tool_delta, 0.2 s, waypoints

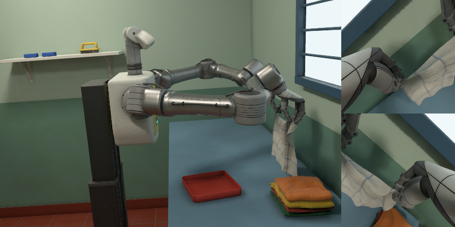R 489 376 1381, 0 100 1, 99 0 15, 0, tips 18 46 132, 25 62 135, 7 61 135, -11 57 131. L 489 375 1574, 0 100 1, -100 -1 10, 0, tips 18 -48 132, 25 -61 135, 6 -58 134, -11 -55 131. Base. Camera 1482, -2 22 98, 100 7 0

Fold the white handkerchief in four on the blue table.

R505499498500499500500t500510496i499493497m500496498r500500500 L495503500500501500500t500490496i498509497m500503499r500500500 B491534498
